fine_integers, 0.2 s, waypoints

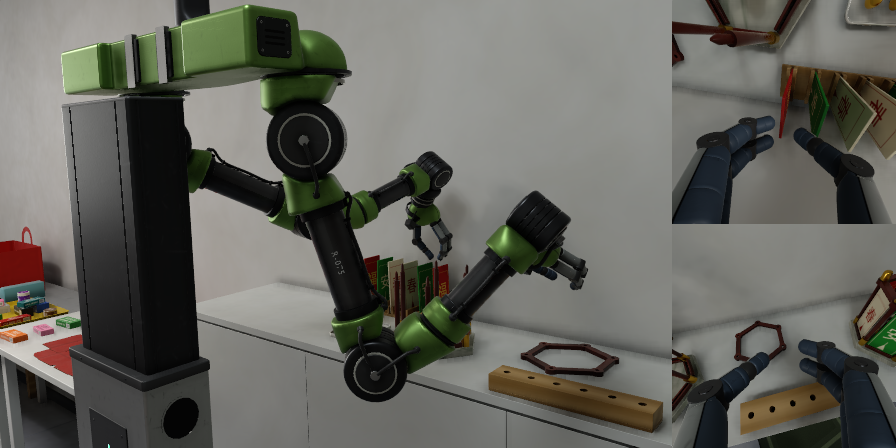R 501 -454 235, 81 -12 -58, -15 -99 0, 32, tips 0 -25 145, 12 24 147, -12 24 147. L 760 6 189, 27 -15 -95, 0 99 -16, 20, tips 0 19 145, 12 -18 146, -12 -18 146. Base. Camera -615 -943 509, 72 68 -14, 69 -73 -3
50145,-45366,23494,27221,-2045,14108,3172,0,-2474,14546,1152,2401,14659,-1152,2415,14667,76004,594,18852,-272,28649,-2259,2042,0,1931,14529,1151,-1821,14632,-1152,-1821,14632,0,0,0

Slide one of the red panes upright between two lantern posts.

50116,-45339,23508,27208,-2033,14119,3186,0,-2416,14536,1152,2411,14654,-1151,2425,14662,75743,711,18644,-110,28933,-1759,2082,0,1948,14534,1152,-1848,14641,-1151,-1848,14641,0,0,0
